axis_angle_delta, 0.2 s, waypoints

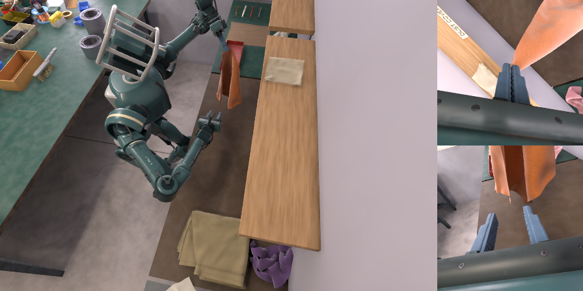R 378 47 952, 10 95 -31, 99 -10 4, 40. L 403 208 1230, 53 -33 -78, -22 84 -50, 2. Base. Camera 531 -738 1929, -9 52 -85, 99 17 0

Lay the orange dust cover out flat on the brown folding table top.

right position: 0.1 2.1 -0.8; rotation: -0.01 -0.38 0.92 2.2
left position: 0.0 0.0 0.0; gripper: 0.4
base: 0.0 0.0 0.0
